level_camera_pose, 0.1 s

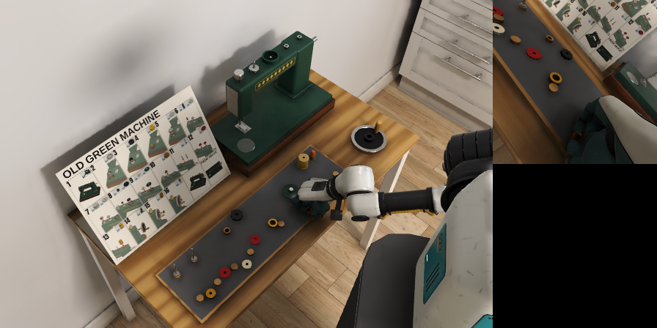R 179 1216 756, 0 100 0, -91 0 42, 3, tips 18 33 106, 19 59 108, 7 44 71, -10 40 63, -21 39 57. Base. Camera 1222, 0 80 61, 100 0 0
R545804439500600500409500542003t500500500i500500500m500500500r500500500l500500500 B500500500

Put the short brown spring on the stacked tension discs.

R545803439500600500409500542000t500503499i501495498m500500498r500500498l500501498
